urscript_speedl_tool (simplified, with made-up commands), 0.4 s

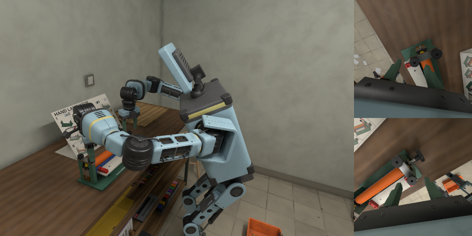R -243 540 1037, -1 100 0, 70 0 71, 58. L -358 541 757, 0 100 0, -52 0 85, 59. Base. Camera 719, 2 41 91, 100 -5 0

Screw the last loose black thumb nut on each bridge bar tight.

right: speedl(in_tool([-0.050, 0.104, -0.117, 0.00, 0.00, 0.00]), a=5)
right: rq_move(93)
left: speedl(in_tool([-0.074, -0.088, -0.119, 0.00, 0.00, 0.00]), a=5)
left: rq_move(92)
set_base([0.000, 0.000, 0.000])
